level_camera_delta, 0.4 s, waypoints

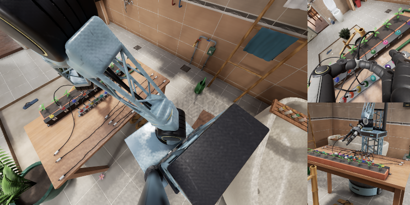R -502 606 551, -44 62 65, 89 40 23, 5, tips 0 -18 157, 30 94 176, 0 10 160, -30 95 176. Base. Camera 829, 0 87 49, 100 0 0

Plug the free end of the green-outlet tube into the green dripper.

R503537587549507488495t500522484i500500500m500466471r500500500
